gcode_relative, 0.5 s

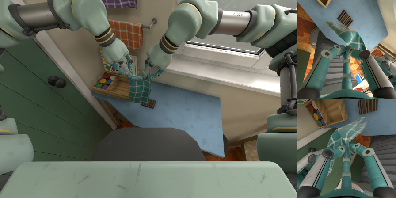R 442 9 321, 13 46 -88, -89 -33 -31, 0, tips 0 -5 148, 10 7 148, -6 3 148. L 452 85 320, 6 -32 -95, 80 -55 23, 0, tips 0 5 148, 8 -7 150, -7 -3 148. Base. Head 0 54. Camera 99 -1 619, 58 0 -82, 0 -100 0

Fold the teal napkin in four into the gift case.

T1 G91 G1 X50.3 Y73.6 Z0.0 A-0.5 B-1.9 C-4.5 S20.0
T2 G91 G1 X55.4 Y71.9 Z-2.0 A-0.2 B-2.0 C-3.9 S21.0
